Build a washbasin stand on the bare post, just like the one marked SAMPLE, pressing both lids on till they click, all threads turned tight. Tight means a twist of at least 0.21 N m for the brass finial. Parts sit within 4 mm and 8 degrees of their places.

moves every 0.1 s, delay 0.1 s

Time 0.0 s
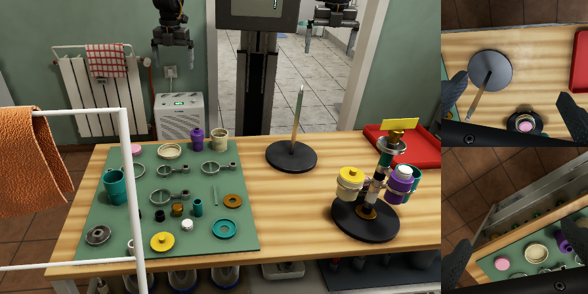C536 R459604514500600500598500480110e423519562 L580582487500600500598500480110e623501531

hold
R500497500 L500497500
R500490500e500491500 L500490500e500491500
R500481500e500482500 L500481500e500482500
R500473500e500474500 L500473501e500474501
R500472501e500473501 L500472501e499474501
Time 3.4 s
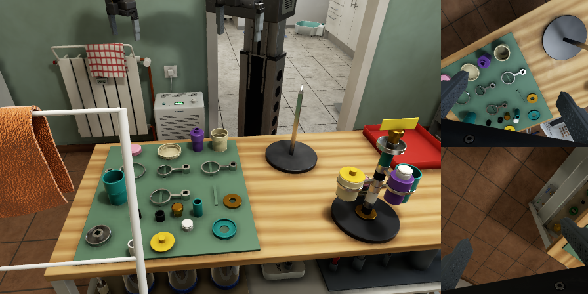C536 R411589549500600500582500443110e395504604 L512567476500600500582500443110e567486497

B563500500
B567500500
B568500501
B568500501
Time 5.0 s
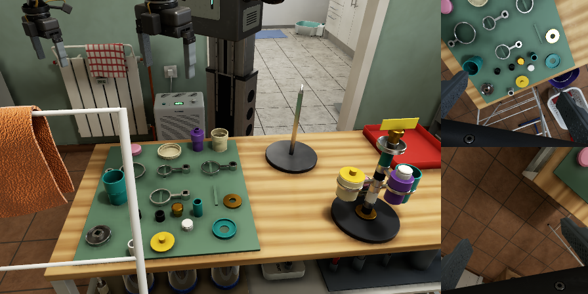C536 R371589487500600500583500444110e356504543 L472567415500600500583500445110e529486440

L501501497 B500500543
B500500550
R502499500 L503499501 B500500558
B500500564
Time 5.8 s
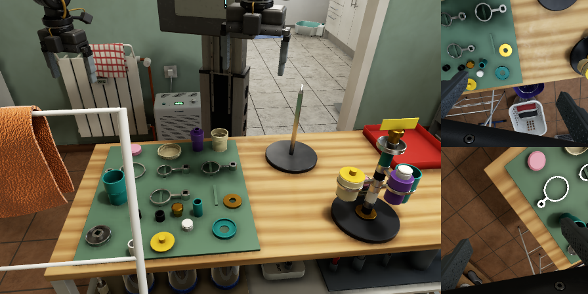C536 R403589451500600500596500473110e371504501 L521567415500600500596500473110e567486456

B500500585
B500500585
B500500586
L500499501 B500500584
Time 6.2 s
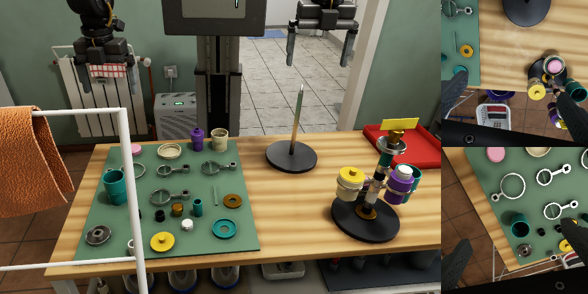C536 R434589432500600500600500497110e391504473 L558567426500600500600500497110e593486477

B500500583
B500500579
B500500575
B500500570
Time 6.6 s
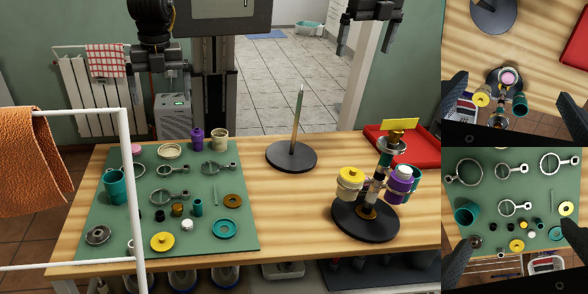C536 R468589422500600500598500521110e416504451 L590567445500600500598500521110e612486503

L499500500 B500500564
B500500556
R498500500 B500500548
L498499499 B500500541
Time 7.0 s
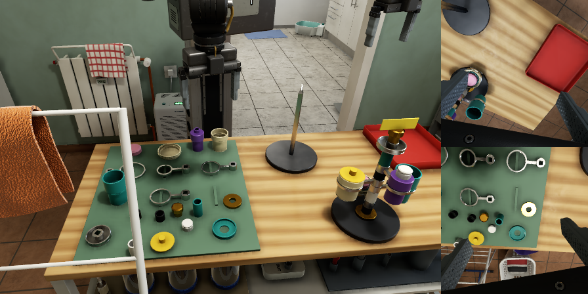C536 R496589419500600500592500539110e440504438 L611567465500600500592500539110e622486526

B500500532
B500500522
R498500500 B500500513
L498500499
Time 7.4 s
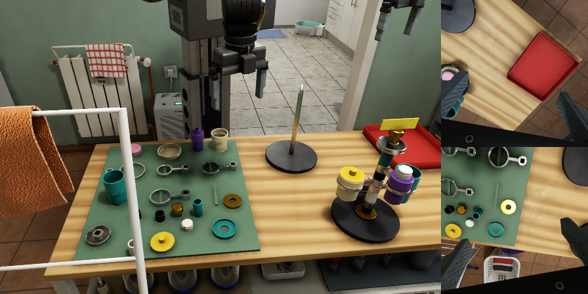C536 R511589420500600500588500547110e453504434 L621567477500600500588500548110e625486538

hold
hold
hold
hold
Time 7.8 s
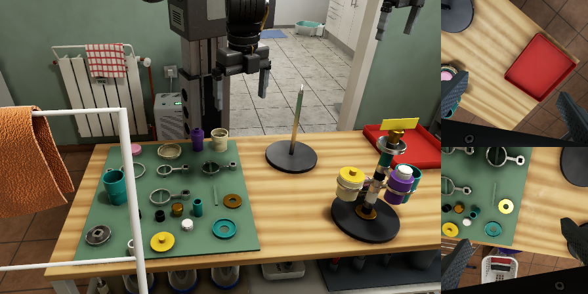C536 R511589420500600500588500548110e454504433 L621567478500600500587500549110e625486540

hold
R500493501501497500500e502490504
R499486500501493501500e504482508
R499481500502487502500e506480509
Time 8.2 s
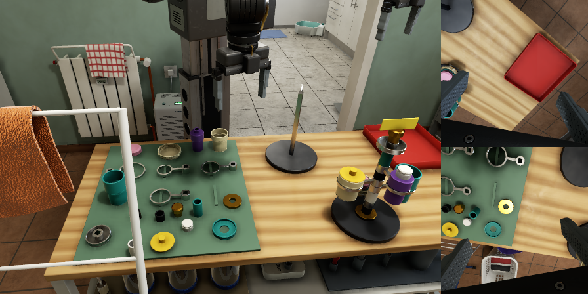C536 R511588420500600500587500549110e454503433 L621567478500600500587500549110e625486539

R499480501503483502500e508481509
R499480501504481503500e511477512
R499481501504480503500e513476514
R499480500503480504500
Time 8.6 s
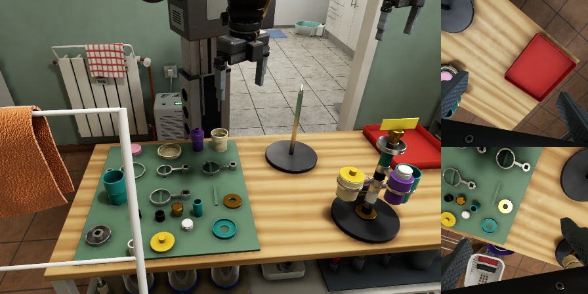C536 R511581420497600504576500565110e456495437 L621567478500600500587500549110e625486539

R498481500503481503500
R498483499502483503500
R498487498502486503500
R497492497501489503500
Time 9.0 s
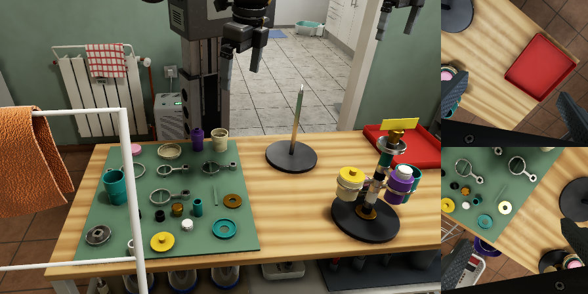C536 R510574420492599506556499583110e461489442 L621567478500600500587500549110e625486539

R497497497501492502500
R497503497501492502500
R497507497501491502500
R497512496501487503500
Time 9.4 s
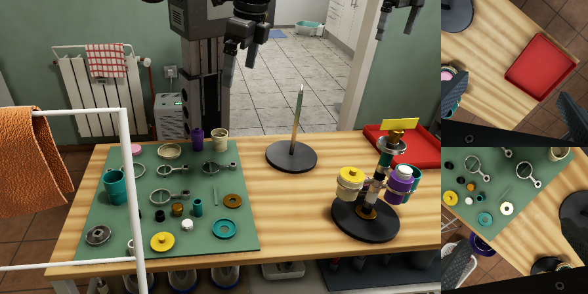C536 R509572419488599507545500589110e464487444 L621567478500600500587500549110e625486539

R496515496501484503500
R496518496501481504500
R496518497501480504500
R496519496500479505500
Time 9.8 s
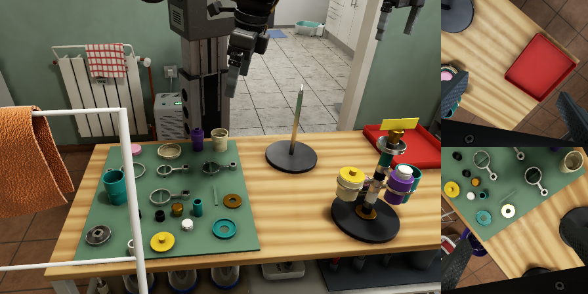C536 R508577418483598505527500596110e468489443 L621567478500600500587500549110e625486539

R497519496500479505500
R497520496500479505500
R497519496500479505500
R497519496499479505500
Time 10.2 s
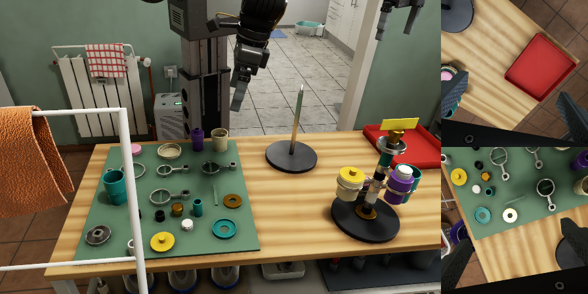C536 R507585416476597500499500600110e473492443 L621567478500600500587500549110e625486539

R498519496499479504500
R497519496499480504500e505513495
R497519496498480504464
R498520496498479504500
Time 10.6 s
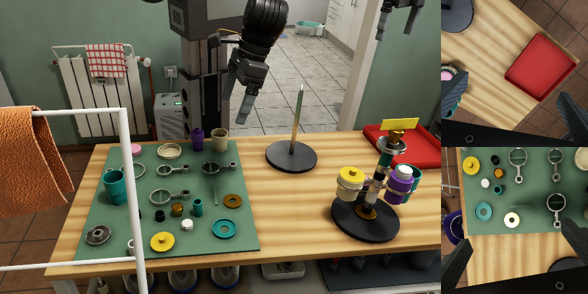C536 R506592415471595492471500596110e477495442 L621567478500600500587500549110e625486539

R498520496498479504500e505511496
R498519496497479505500e503515494
R499519496497479504500
R499519495497479504500
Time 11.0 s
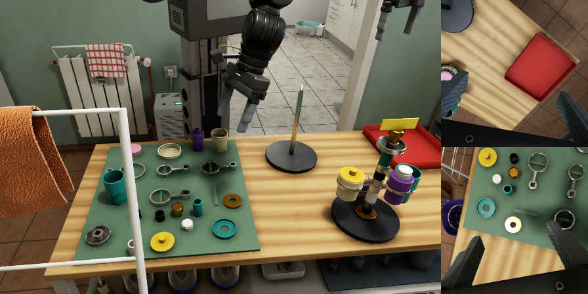C536 R505600413469593481446500584074e478500440 L621567478500600500587500549110e625486539

R499519496497479503500e501512495
R499519496496480503500e498515493
R499519496496480503500e496517492
R500519496496479503500e495520491
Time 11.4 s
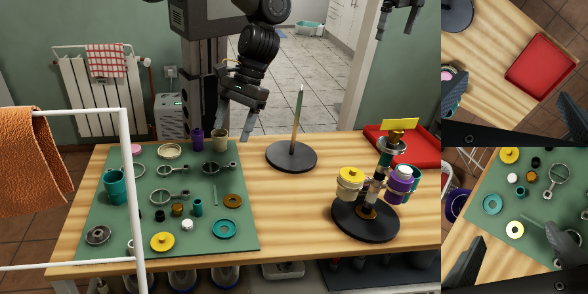C536 R505606411471591470427500569074e478505438 L621567478500600500587500549110e625486539

R500519496496479502500e493519491
R500520496496479502500
R501520496495479501500e492518492
R501519497495479501500e489521491
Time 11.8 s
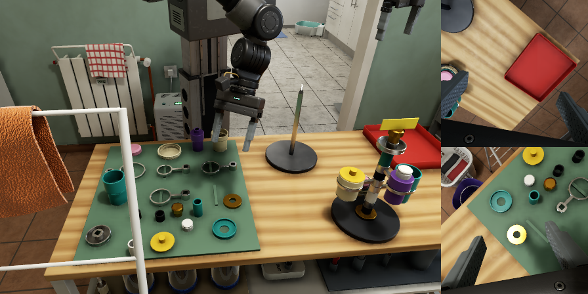C536 R505615410479588457410500543074e476512435 L621567478500600500587500549110e625486539

R501519497495479501500e487520491
R501519497495479501500e483524490
R501519497495480501500e475530488
R501519497495480500500e470533488
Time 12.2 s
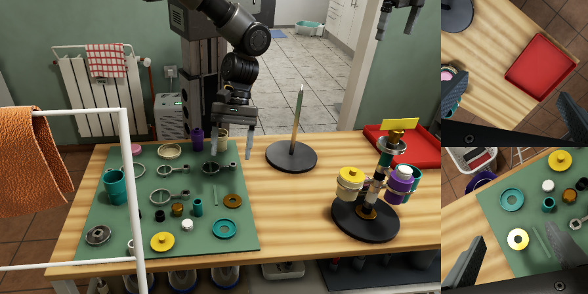C536 R505622408491584447401500516074e472520432 L621567478500600500587500549110e625486539

R502519497495480499500e468532490
R502519498495479499500e463532492
R502520499495479499500e458535492
R502519498495479499500e455531496
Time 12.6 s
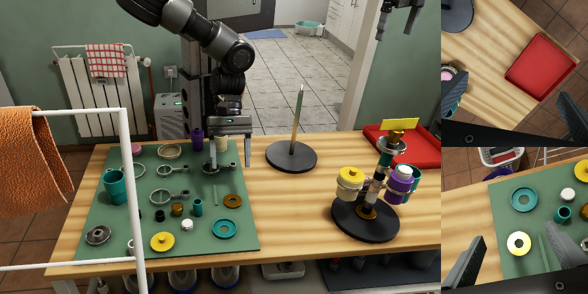C536 R506630407506581442401500489074e460533428 L621567478500600500587500549110e625486539

R502519499496479498500e450529499
R502519499496478498500e448526502
R502520500496479497500e447529505
R503518499495479497500e450527507
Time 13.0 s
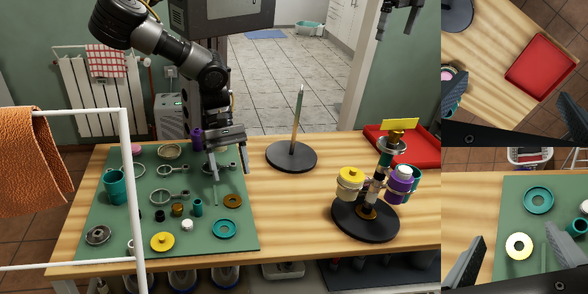C536 R507637407523578441407499462074e443544427 L621567478500600500587500549110e625486539

R503518500496479496500e455527510
R504516500496479496500e463525511
R503515501497481496500e473521510
R503513501497484496500e481516508
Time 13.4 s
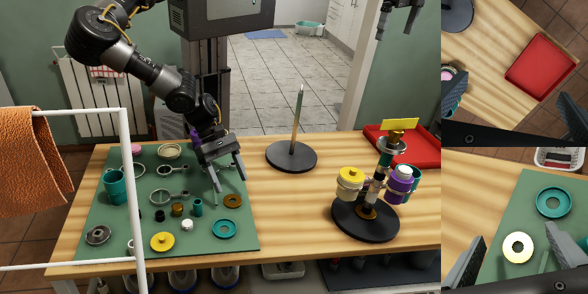C536 R508645406541573446421499439074e427554430 L621567478500600500587500549110e625486539

R503510501498487497500e487512506
R503507501499491497500e490510505
R502504501499494498500e492510505
hold
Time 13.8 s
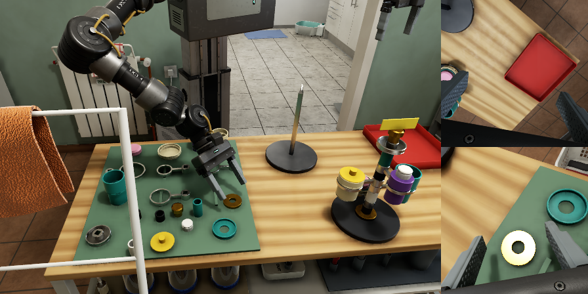C536 R509649407552570452432500426074e421559433 L621567478500600500587500549110e625486539

hold
hold
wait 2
R501508500
R501515500
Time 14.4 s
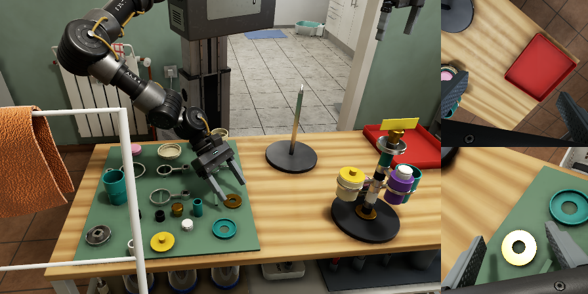C536 R509649407554570453434500425074e420561434 L621567478500600500587500549110e625486539

R501520500
R500519500
R500515500
R500510501
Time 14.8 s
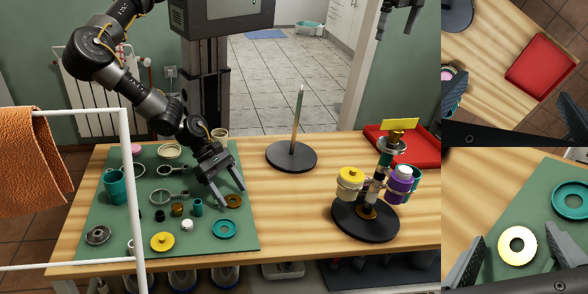C536 R509656407554570453434500425074e422565434 L621567478500600500587500549110e625486539

R500504500
hold
hold
R500500500500500500460
R500500500500500500460
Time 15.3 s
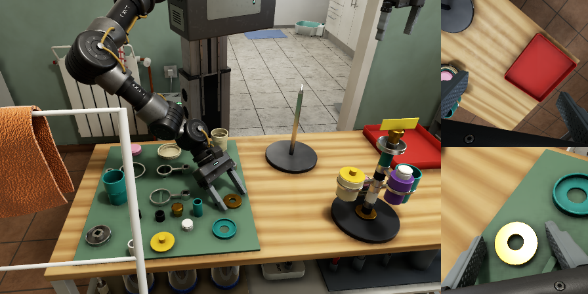C536 R509659407554570453434500425074e423567435 L621567478500600500587500549110e625486539

R500500500500500500460
R500500500500500500460
R500500500500500500460
R500500500500500500490
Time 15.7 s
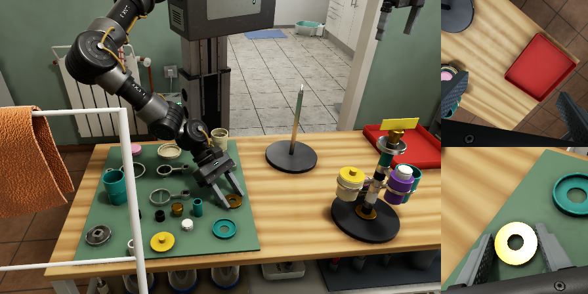C536 R509659407554570453434500425051e423567435 L621567478500600500587500549110e625486539

R500500500500500500490
R500500500500500500490
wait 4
R500489501500499500500
R501478502500497500500
R505465506500494500500
R510460513500491500500e492472495
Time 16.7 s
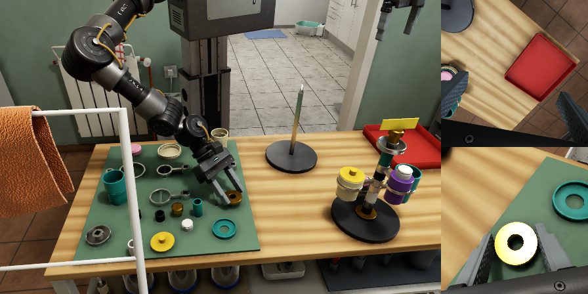C536 R509653407555569454436500423051e421565434 L621567478500600500587500549110e625486539

R516454521500488500500e494468494
R520452527500486500500e498468494
R524452532501485500500
R525454533501485500500
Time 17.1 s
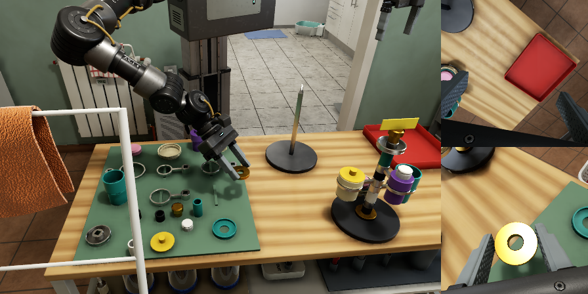C536 R515636415562569463449500414051e419554432 L621567478500600500587500549110e625486539

R526455536501484500500
R526456537500484500500
R528457538500485500500e519471493
R528458538500485500500e524469493
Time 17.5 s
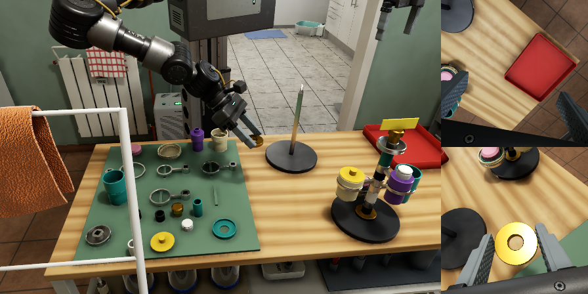C536 R525619429568569477467500405051e421543430 L621567478500600500587500549110e625486539

R528460539500485500500e526467495
R528460540500485500500
R529462540500485500500
R528464539501485500500
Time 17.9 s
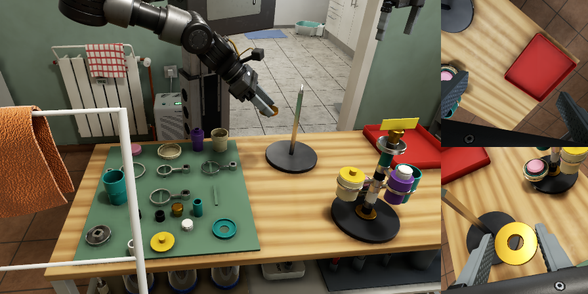C536 R536604444571569490486500401051e431531428 L621567478500600500587500549110e625486539

R525469536501487500500
R522475532500489500500
R517483526500491500500
R513490519500493500500e517490501
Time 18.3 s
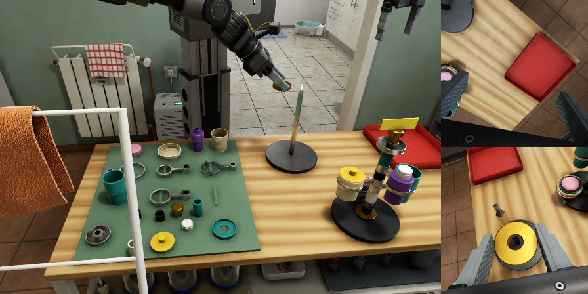C536 R544594456572570501501500400051e442522428 L621567478500600500587500549110e625486539

R507496510e510494501
hold
hold
R499500500
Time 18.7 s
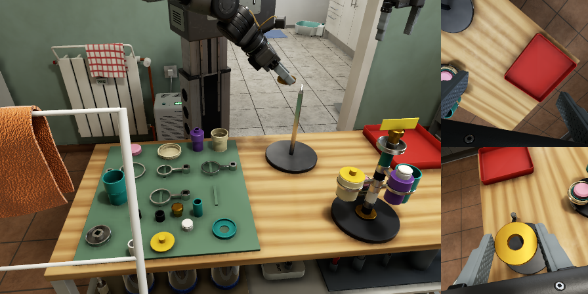C536 R548591461572570506507500400051e447519429 L621567478500600500587500549110e625486539

hold
R503500501
R509500501
R515500501
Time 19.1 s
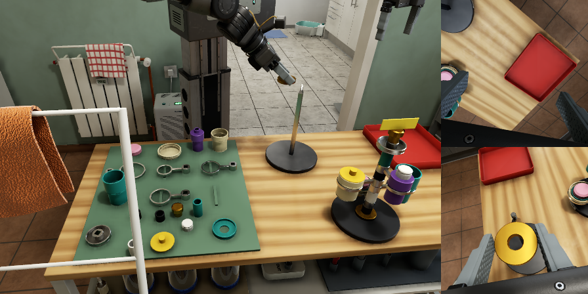C536 R548591461572569506507500400051e447519429 L621567478500600500587500549110e625486539

R517500501
R517500501
R517501501
R515502501
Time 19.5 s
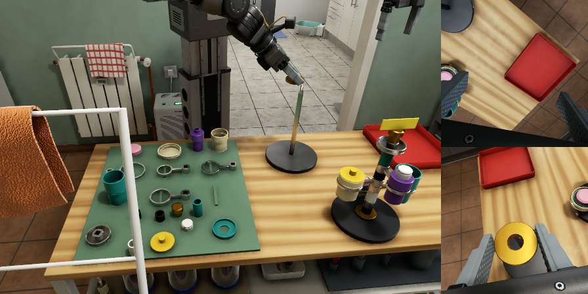C536 R555591461572570506507500400051e453519429 L621567478500600500587500549110e625486539

R514504501
R510507501
R505512501
R501517500
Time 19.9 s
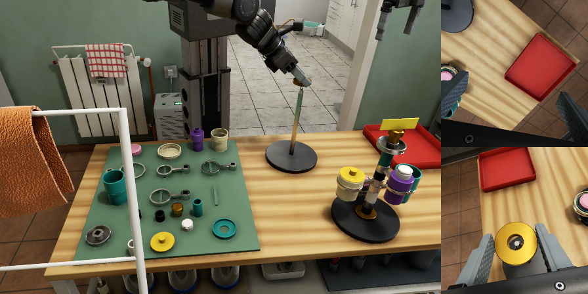C536 R560593461572570506507500400051e459521429 L621567478500600500587500549110e625486539

R499520500e503515498
R499521500e502515498
R500523500e502519498
R500529500e501524498
